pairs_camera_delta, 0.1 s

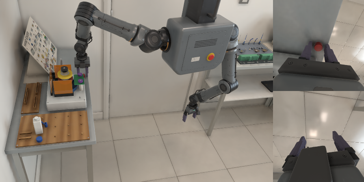R 428 220 2070, -8 79 61, 87 -24 43, 94. L -351 -107 1669, -8 79 61, 97 -7 22, 42. Base. Camera 1777, 8 -79 -61

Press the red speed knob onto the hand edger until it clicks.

R: position x=+0 y=+0 z=+0 | L: position x=-1 y=+0 z=-1 rotation rx=+0.1 ry=-0.1 rz=+0.0 grip=-40 | base forward=+0 left=+0 turn_left=+0.0
